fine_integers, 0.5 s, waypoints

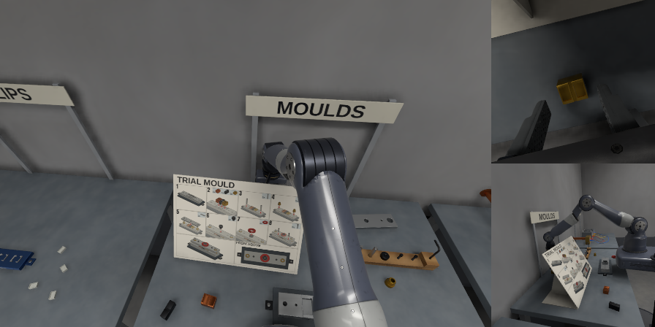R 614 219 58, -1 0 -100, -17 99 0, 56. Base. Camera 22 174 796, 70 17 -69, 24 -97 0
61401,21869,5831,2683,-31241,48,5582,0,0,0

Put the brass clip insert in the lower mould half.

61386,21773,2617,2818,-31230,55,5582,-9,-17,0
